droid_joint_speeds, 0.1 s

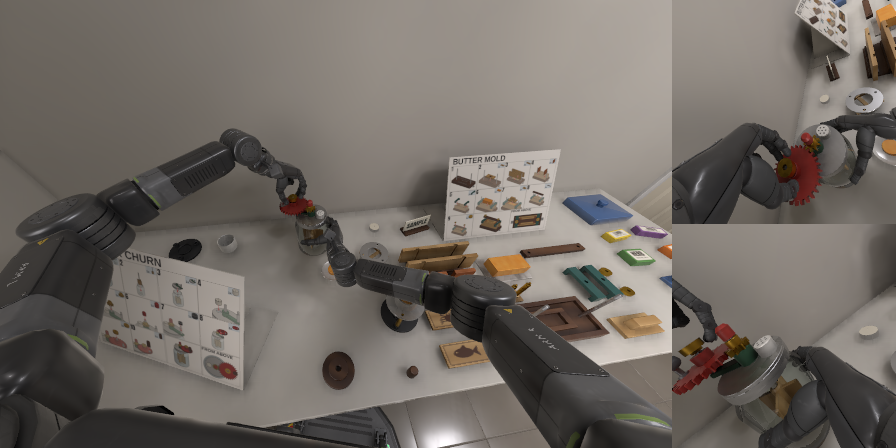R joints 56 5 -95 67 154 41 -4, 576 148 83, 41 83 -38, 90 -44 0, 96, tips 15 -11 123, 21 113 119, 4 113 123, -13 110 120, -28 106 101. L joints 78 43 -75 79 82 -58 -4, 592 211 211, -1 1 -100, -80 60 2, 34, tips 15 -22 124, 24 -71 125, 6 -72 125, -10 -41 61, -22 -40 55. Torso joints 378. Base. Head 7 46. Camera 73 13 652, 69 8 -72, 12 -99 0

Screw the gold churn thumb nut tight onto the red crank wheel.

[0.01, 0.00, 0.00, 0.01, 0.02, 0.00, -0.01, 0.02, 0.000, 0.000, 0.000, 0.000, 0.000, 0.000, 0.000, 0.000, 0.000, 0.000, 0.000, 0.000, 0.000, 0.000, 0.000, -0.01, -0.13, -0.01, 0.40, -1.28, -0.65, 2.35, 0.64, 0.000, 0.000, 0.000, 0.000, 0.000, 0.000, -0.003, 0.009, 0.001, 0.000, 0.000, 0.000, 0.000, 0.000, 0.000, -0.005, 0.000, 0.000, 0.00, 0.00, 0.00]
